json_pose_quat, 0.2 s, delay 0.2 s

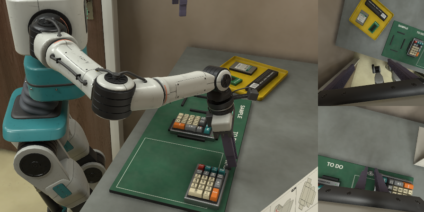R 528 -400 846, 24 -9 -97, -36 -93 0, 24. L 480 180 1100, 0 0 -100, 0 -100 0, 128. Base. Camera 182 -1251 1580, 13 84 -53, 99 -15 1
{"right": {"position": [0.528, -0.400, 0.846], "rotation": [0.023, 0.974, -0.184, 0.128], "gripper": 0.024}, "left": {"position": [0.480, 0.180, 1.100], "rotation": [0.000, 1.000, 0.000, 0.001], "gripper": 0.128}, "base": [0.000, 0.000, 0.000]}

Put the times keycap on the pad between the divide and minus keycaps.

{"right": {"position": [0.528, -0.400, 0.835], "rotation": [0.024, 0.974, -0.184, 0.128], "gripper": 0.008}}
